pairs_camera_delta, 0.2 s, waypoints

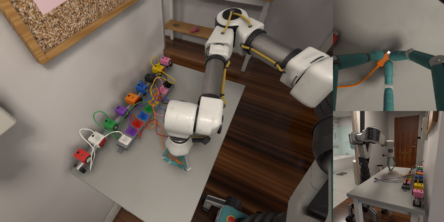R 46 197 685, 4 63 78, -48 70 -54, 8, tips 0 -15 199, 8 3 198, -6 4 198. Base. Camera 681, -4 -62 -79

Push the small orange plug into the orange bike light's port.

position x=+10 y=+1 z=+8 rotation rx=+0.0 ry=-0.8 rz=-1.2 grip=-8 thumb thumb_x=+1 thumb_y=+13 thumb_z=-5 index index_x=-7 index_y=-8 index_z=-4 middle middle_x=+4 middle_y=-9 middle_z=-3 | base forward=+0 left=+0 turn_left=+0.0
